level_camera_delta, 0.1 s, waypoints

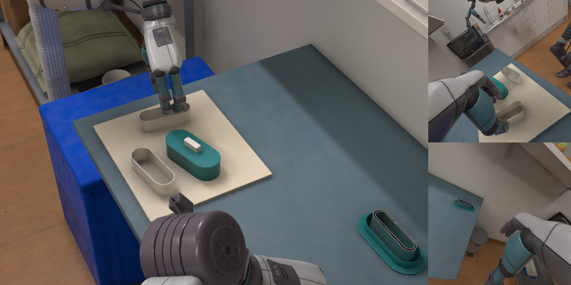R 89 771 463, 0 100 0, 98 0 19, 119, tips 21 -14 152, 30 130 154, 6 130 155. L -111 935 1140, 0 100 0, -38 0 92, 53, tips 21 -21 154, 29 -95 155, 6 -95 154. Base. Camera 1025, 0 69 73, 100 0 0

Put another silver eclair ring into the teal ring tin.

R500500500 L500509500500500500499t500500500i501500500m500500500 B500500500
